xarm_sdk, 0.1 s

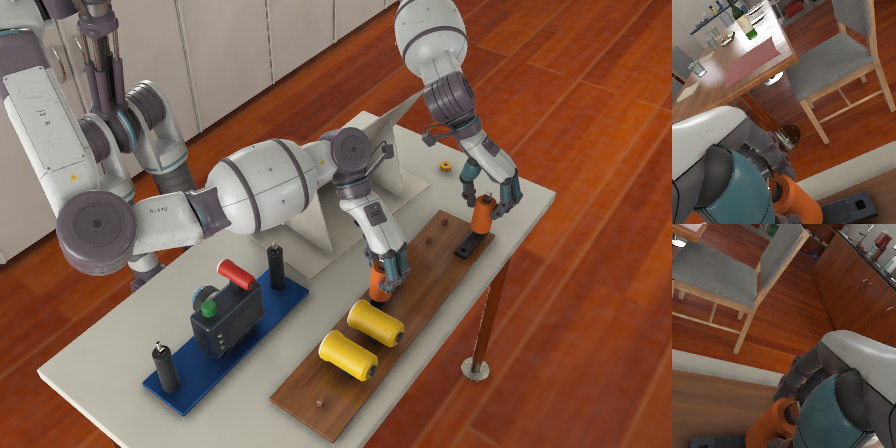R 673 22 111, 0 0 -100, 91 -41 0, 34, tips 22 33 152, 34 88 154, 8 87 153. L 742 312 109, 0 0 -100, -99 -15 0, 34, tips 22 -33 153, 34 -87 155, 9 -87 154. Base. Camera 1124 -718 1080, -43 57 -70, 80 60 0
right.set_servo_cartesian([672.6, 21.8, 110.9, -179.9, -0.1, 65.9])
right.set_gripper_position(244)
right.move_thumb(21.6, 33.1, 152.3)
right.move_index(33.5, 87.9, 154.1)
right.move_middle(8.4, 87.3, 153.2)
left.set_servo_cartesian([742.4, 312.0, 108.8, 180.0, -0.1, -81.4])
left.set_gripper_position(242)
left.move_thumb(21.6, -32.8, 152.6)
left.move_index(33.9, -86.7, 154.6)
left.move_middle(9.0, -87.4, 154.3)
base.move(0.0, 0.0, 0.0)

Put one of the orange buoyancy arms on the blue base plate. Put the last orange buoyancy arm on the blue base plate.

right.set_servo_cartesian([672.4, 22.2, 133.6, -179.9, -0.1, 65.9])
right.set_gripper_position(137)
right.move_thumb(24.8, 66.8, 140.3)
right.move_index(31.8, 66.0, 148.2)
right.move_middle(8.5, 69.4, 147.3)
left.set_servo_cartesian([742.2, 312.1, 108.7, 179.9, -0.1, -81.4])
left.set_gripper_position(138)
left.move_thumb(25.6, -68.3, 139.1)
left.move_index(31.8, -65.8, 148.6)
left.move_middle(8.0, -67.4, 146.4)
base.move(-0.1, 0.2, 0.0)
